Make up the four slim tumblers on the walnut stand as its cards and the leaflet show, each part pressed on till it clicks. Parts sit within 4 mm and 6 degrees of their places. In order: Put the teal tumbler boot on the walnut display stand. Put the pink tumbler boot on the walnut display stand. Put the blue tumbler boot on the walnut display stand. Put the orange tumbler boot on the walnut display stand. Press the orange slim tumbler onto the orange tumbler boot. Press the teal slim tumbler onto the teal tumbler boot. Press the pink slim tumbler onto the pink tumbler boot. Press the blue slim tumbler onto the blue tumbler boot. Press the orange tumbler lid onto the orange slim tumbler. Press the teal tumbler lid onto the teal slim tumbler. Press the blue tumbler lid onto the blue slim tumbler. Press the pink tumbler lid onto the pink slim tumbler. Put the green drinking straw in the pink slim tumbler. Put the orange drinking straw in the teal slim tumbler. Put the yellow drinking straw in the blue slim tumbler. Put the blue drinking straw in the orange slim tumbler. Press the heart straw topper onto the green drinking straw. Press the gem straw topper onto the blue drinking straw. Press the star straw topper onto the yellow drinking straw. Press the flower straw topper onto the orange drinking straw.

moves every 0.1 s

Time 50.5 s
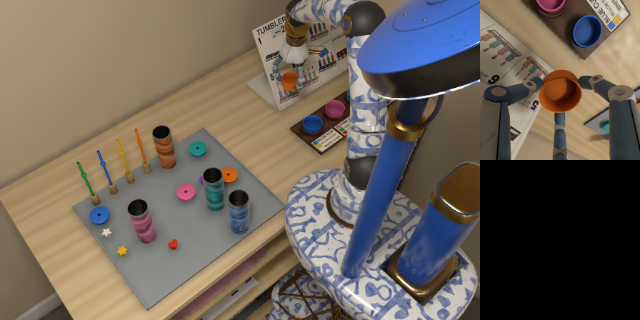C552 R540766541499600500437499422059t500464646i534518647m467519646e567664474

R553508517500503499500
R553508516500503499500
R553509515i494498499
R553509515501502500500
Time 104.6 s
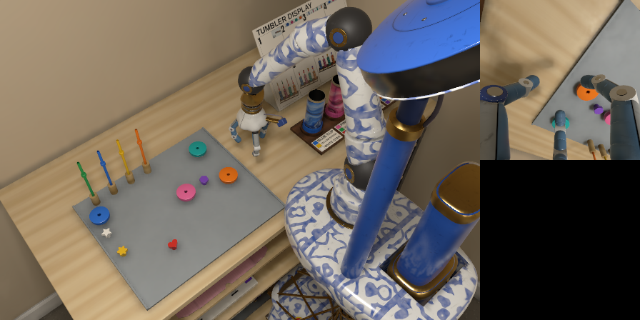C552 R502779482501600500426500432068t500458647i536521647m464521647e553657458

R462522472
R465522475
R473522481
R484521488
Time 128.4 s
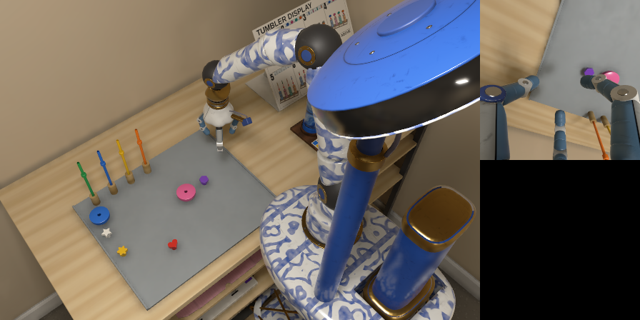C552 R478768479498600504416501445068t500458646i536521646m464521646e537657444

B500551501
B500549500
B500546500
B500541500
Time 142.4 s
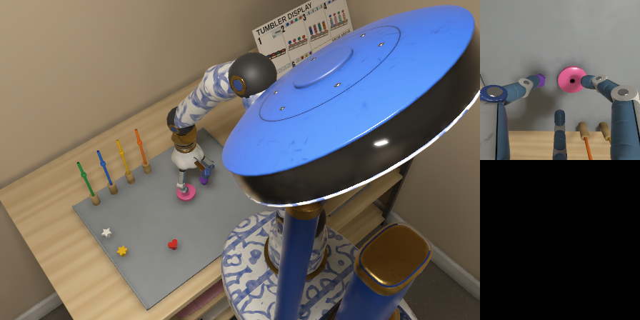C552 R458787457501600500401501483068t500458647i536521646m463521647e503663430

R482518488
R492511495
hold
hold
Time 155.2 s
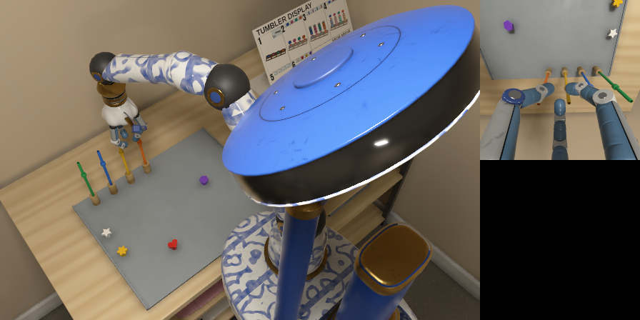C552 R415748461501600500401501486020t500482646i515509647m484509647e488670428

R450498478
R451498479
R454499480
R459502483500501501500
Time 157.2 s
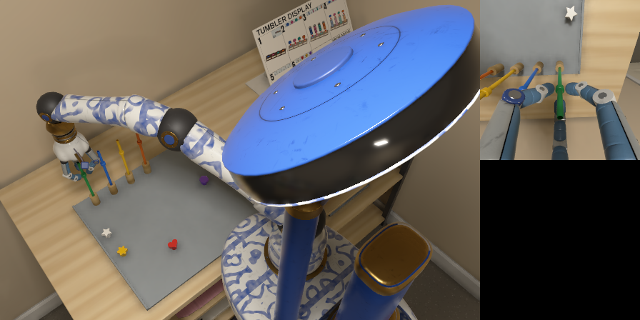C552 R384766448500600500401500487020t500482646i515509647m484509647e462696425

hold
Rt500505500i495497500m505497500
hold
Rt500505500i495497500m505497500
Rt500505500i495497499m505497499
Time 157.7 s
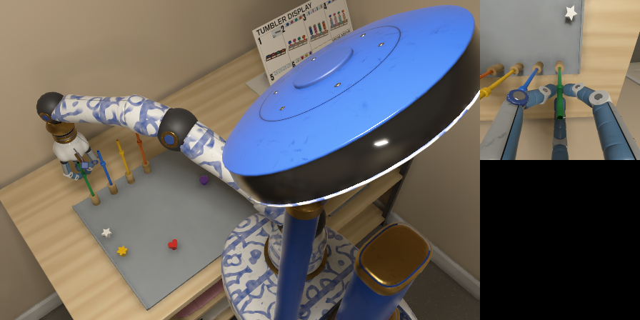C552 R384766448500600500401500487011t500487646i511507647m488507647e462696425

Rt500505500i495497500m505497500
Rt500505500i495497500m505497500
Rt500503499i496498498m504498498
Rt500508495i489494492m511494492
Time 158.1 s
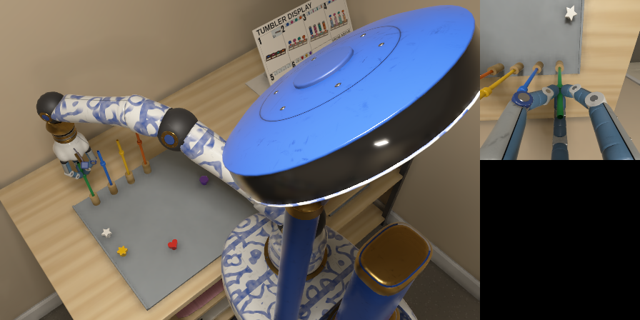C552 R384765448500600500401500487005t500490648i509505648m491505648e462696425

Rt500513492i483490487m518490487
Rt500514491i482489486m519489486
R501494500i482490488m517490488
R501484500
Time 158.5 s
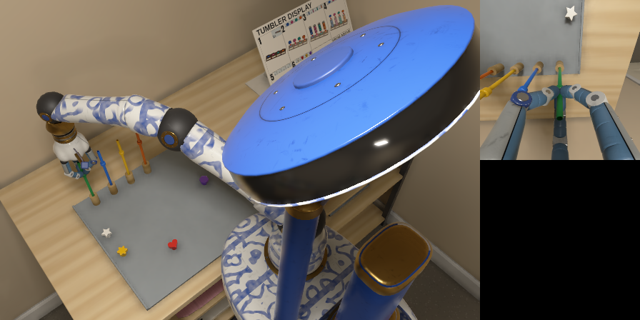C552 R384765448500600500401500487002t500491646i508504646m492505646e462696424

R500476500
R500473499
R503474500
R509476501
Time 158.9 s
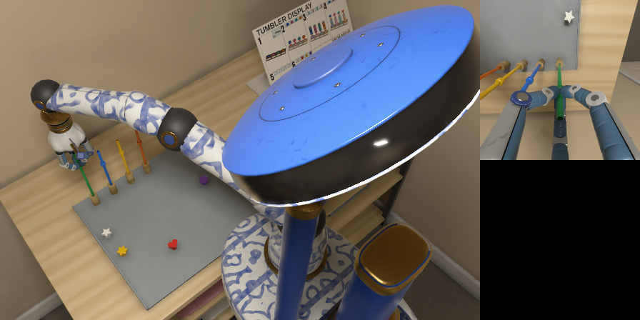C552 R384754448500600500401500487002t500491646i508504646m492505646e462694423

R519478502
R532480504
R544481506
R551482508e546456504
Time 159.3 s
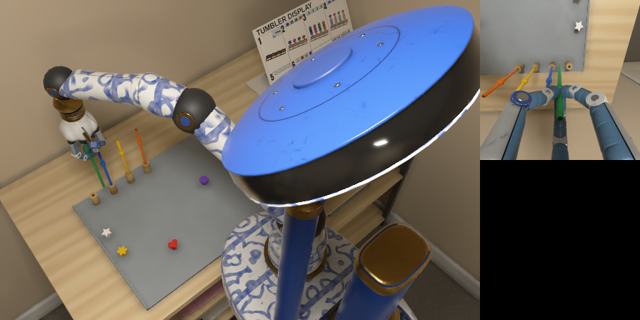C552 R397746450499600500401499487002t500491646i508504646m492505646e475678424

R552484510500500499500e545463502
R553486512
R553487513
R553487514
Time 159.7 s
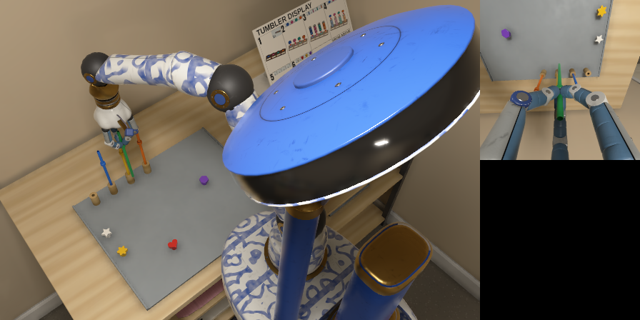C552 R416740454499600501401499487002t500491646i508504646m492505646e494663423

R553487516
R553488517
R552488519
R551488521
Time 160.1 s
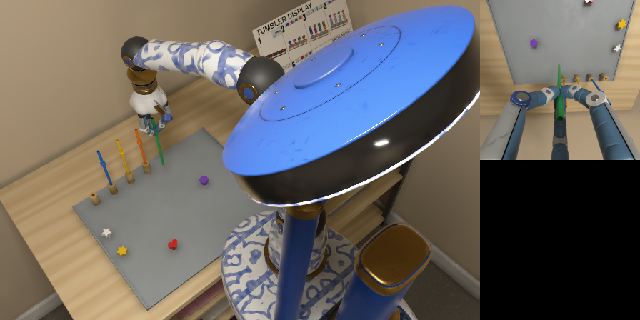C552 R441735462499600500401499487002t500491646i508504646m492505646e508655417

R551488522
R550489522
R550489523
R549489524t500513493i482491488m516489488
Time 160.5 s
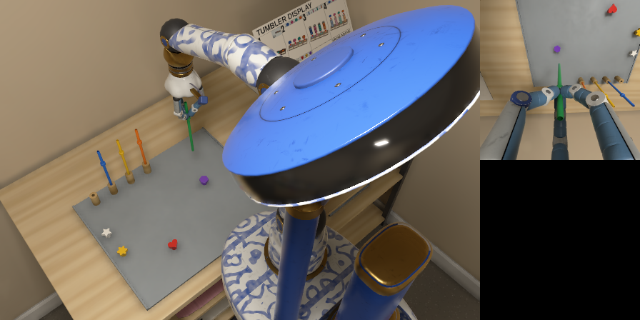C552 R463730471499600500401499487002t500491646i508504646m492505646e518651412

R549489525
R549489526
R549489525
R549490526
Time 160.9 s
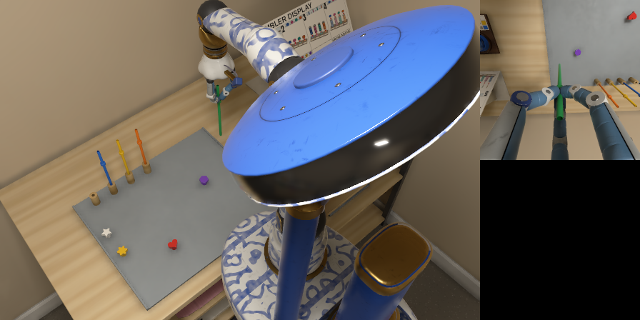C552 R483725482499600500401499487002t500491646i508504646m492504646e523650411

R549490526
R549490526
R549490526
R548490525
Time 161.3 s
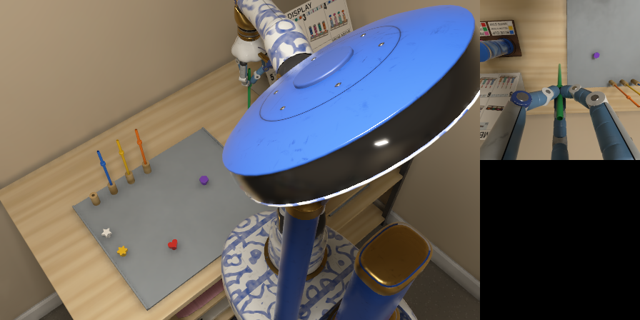C552 R504721493499600499401499487002t500491646i508504646m492504646e526651415

R549491525
R549491525
R549491525
R548491524
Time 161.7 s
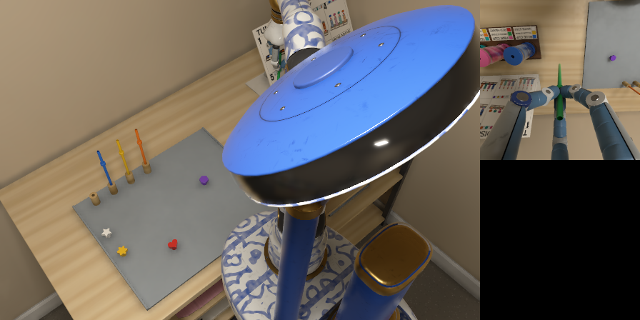C552 R525717503499600499401499487002t500491646i508504646m492504646e531654423

R542492521
R535494517501500499500
R522496511
R509498504
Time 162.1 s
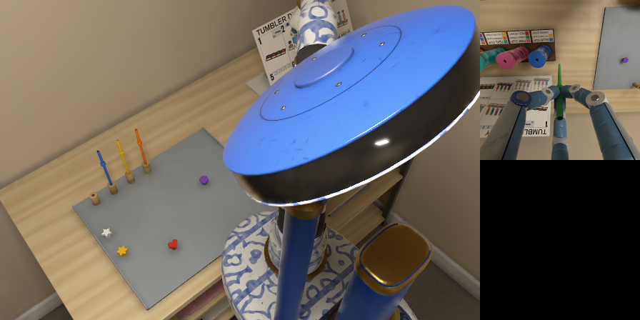C552 R540714511500600500401500487002t500491646i508504646m492504646e535658430

hold
R500500500
hold
B500498500
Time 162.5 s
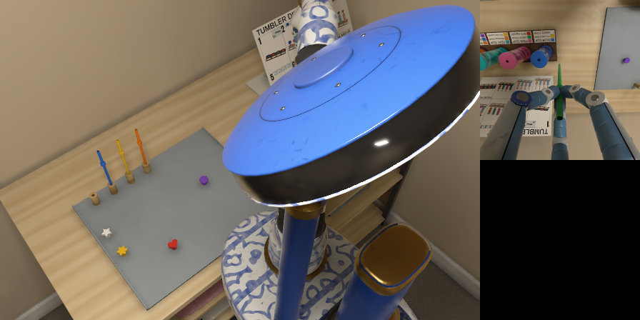C552 R540714511500600500401500487002t500491646i508504646m492504646e535658430

B500491500
B500480500
B500470500
B500462500
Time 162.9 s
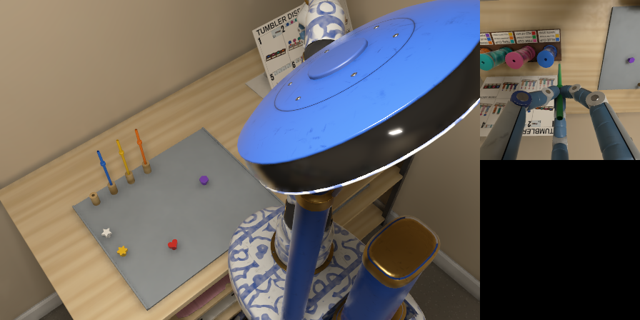C552 R546714516500600500401500487002t500491646i508504646m492504646e541658435

B500457500
B500452501
B500451501
B500452500
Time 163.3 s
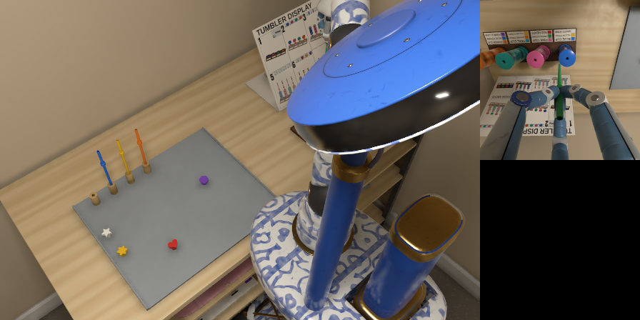C552 R561714528500600500401500487002t500491646i508504646m492504646e556658447

B499457500
B499463500
B500470500
B500480500
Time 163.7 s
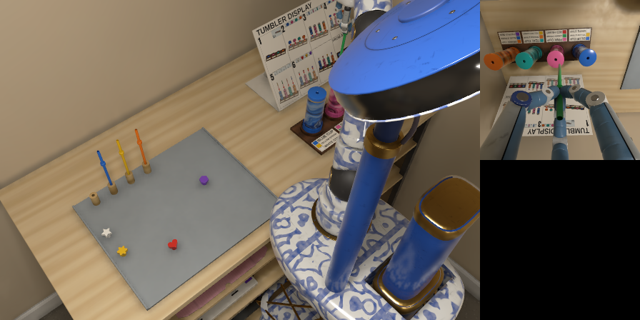C552 R574714538500600500401500487002t500491646i508504646m492504646e568658457

B500490500
hold
hold
hold
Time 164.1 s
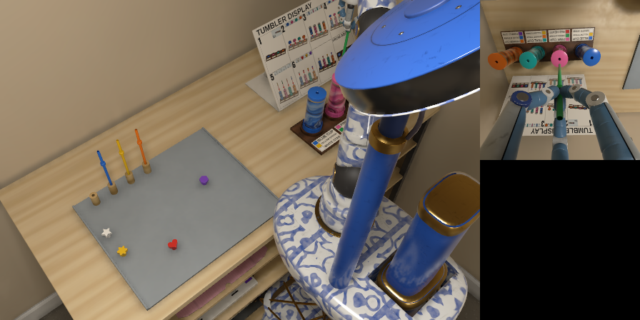C552 R575714540500600500401500487002t500491646i508504646m492504646e570658459

hold
hold
Ri481492488m516489489
hold
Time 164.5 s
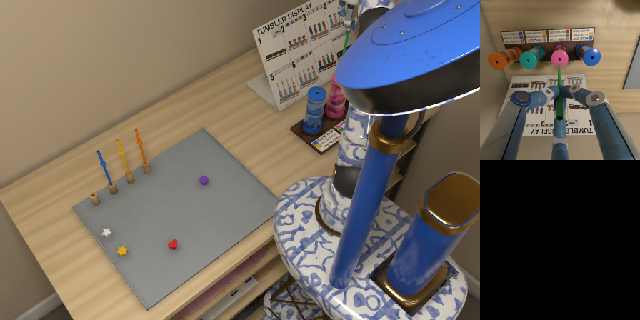C552 R575714540500600500401500487002t500491646i508504646m492504646e570658459

hold
R502509498
R503518496499500500500
R503519496
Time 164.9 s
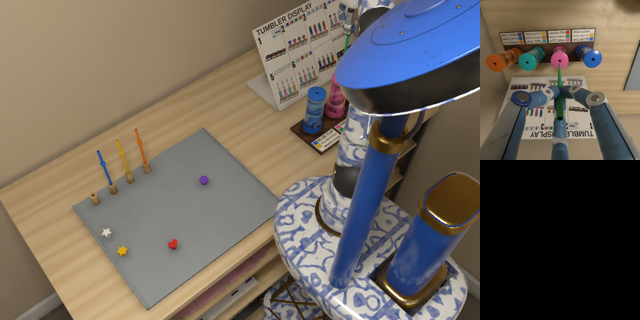C552 R576718539500600499401500487002t500491646i507504646m492504646e570658458

R502516498
R501513499
R500511500
R500506500
